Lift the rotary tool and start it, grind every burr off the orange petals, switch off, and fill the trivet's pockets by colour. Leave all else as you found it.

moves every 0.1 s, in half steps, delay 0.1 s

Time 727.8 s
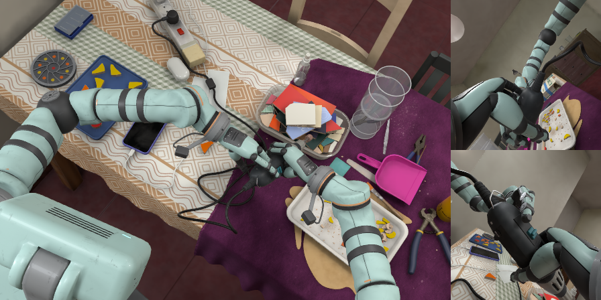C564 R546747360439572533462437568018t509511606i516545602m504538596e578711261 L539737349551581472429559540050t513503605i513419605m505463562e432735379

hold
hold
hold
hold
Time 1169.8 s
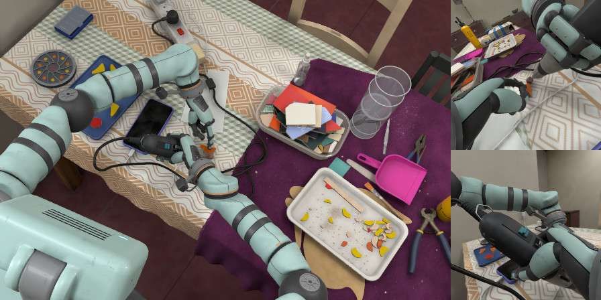C564 R486770378418552525512473596014t509514606i516545602m504535593e557736286 L505786395474592472413491549000t527435580i524408602m504466554e441731378

hold
hold
R499496498
hold
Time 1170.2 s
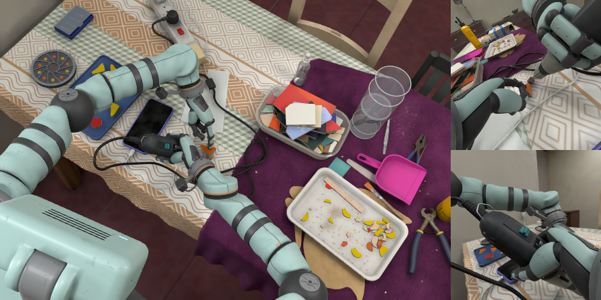C564 R486770378418552525512473596014t509514606i516545602m504535593e557736286 L505786395474592472413491549000t527435580i524407602m504466554e441731378

hold
hold
Li493511504
hold
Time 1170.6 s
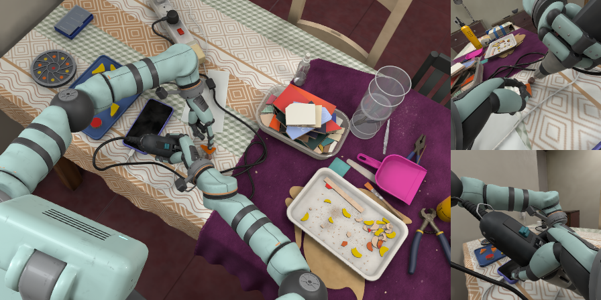C564 R485770378418552525512473596014t509514606i516545602m504535593e557736286 L505786395474592472413491549000t527435580i524407602m504466554e441731378

hold
Li493510503
Li493511503
hold
